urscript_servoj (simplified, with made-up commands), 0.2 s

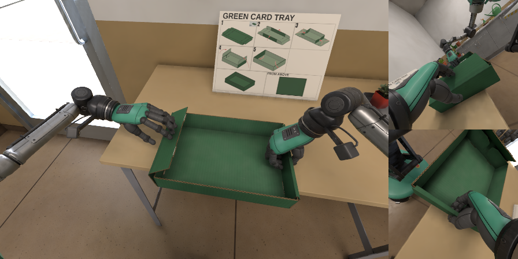R joints 46 42 -41 103 70 -92 -48, 455 -179 826, 0 -32 -95, 0 95 -32, 5, tips 16 40 123, 21 60 123, 4 61 123, -12 60 120, -27 65 109. L joints 31 51 -25 88 128 -78 -86, 453 186 877, -1 -60 -80, 3 80 -60, 61, tips 15 -14 127, 21 -88 128, 4 -93 125, -12 -100 122, -28 -99 105. Torso joints 233. Base. Head 10 40. Camera 142 16 1282, 66 14 -74, 18 -98 -2
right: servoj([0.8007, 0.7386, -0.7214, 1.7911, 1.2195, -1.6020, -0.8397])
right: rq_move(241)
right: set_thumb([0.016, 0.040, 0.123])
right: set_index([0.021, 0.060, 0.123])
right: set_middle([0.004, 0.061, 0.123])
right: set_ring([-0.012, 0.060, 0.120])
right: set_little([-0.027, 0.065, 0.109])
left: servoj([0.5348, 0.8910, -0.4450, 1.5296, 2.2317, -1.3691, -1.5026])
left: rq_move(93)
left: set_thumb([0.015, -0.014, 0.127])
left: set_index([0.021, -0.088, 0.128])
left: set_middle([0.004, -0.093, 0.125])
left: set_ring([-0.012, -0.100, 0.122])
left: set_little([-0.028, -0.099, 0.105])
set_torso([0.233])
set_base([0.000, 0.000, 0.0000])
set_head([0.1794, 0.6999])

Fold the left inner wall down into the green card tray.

right: servoj([0.7988, 0.7380, -0.7240, 1.7868, 1.2166, -1.5998, -0.8424])
right: rq_move(255)
right: set_thumb([0.018, 0.062, 0.113])
right: set_index([0.020, 0.049, 0.119])
right: set_middle([0.005, 0.059, 0.122])
right: set_ring([-0.012, 0.057, 0.119])
left: servoj([0.5534, 0.8820, -0.4885, 1.5565, 2.2178, -1.3223, -1.4825])
left: rq_move(48)
left: set_thumb([0.015, -0.002, 0.125])
left: set_index([0.021, -0.095, 0.125])
left: set_middle([0.004, -0.092, 0.125])
left: set_ring([-0.012, -0.095, 0.122])
left: set_little([-0.028, -0.094, 0.107])
set_base([0.000, 0.000, 0.0002])
set_head([0.1784, 0.6984])
